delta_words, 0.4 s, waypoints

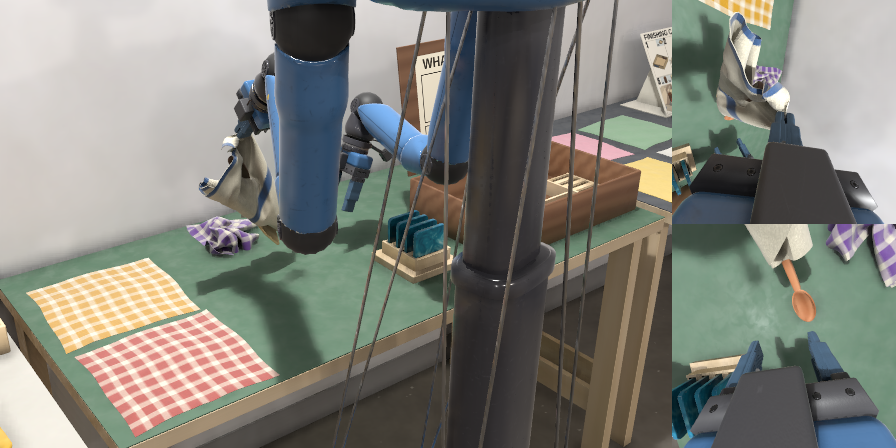R -2 759 1755, -30 93 -22, -59 0 81, 66. L -194 532 1599, -42 69 58, -41 -72 56, 2. Base. Camera 1678, 0 42 91, 100 1 0

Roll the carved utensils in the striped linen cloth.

R right 0 L left 15 up 2 near 15 tipaway 0 open 1 B500500500
